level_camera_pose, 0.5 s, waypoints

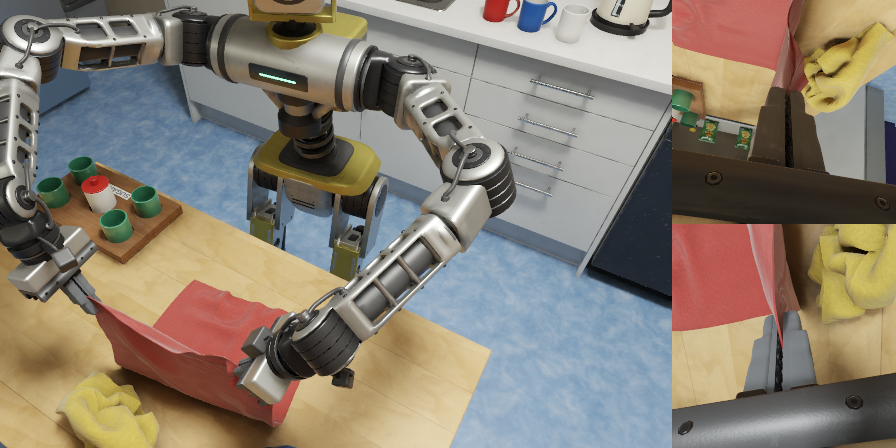R -383 687 475, 29 95 -12, -40 0 -92, 2. L -124 685 363, -56 79 25, -40 0 -92, 2. Base. Camera 1691, 1 72 69, 100 -1 0
R404672369529595488460500408002 L469671341444579525460500408002 B500500500

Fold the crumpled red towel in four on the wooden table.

R402677364528595488459500409000 L467676336444579525460501408000
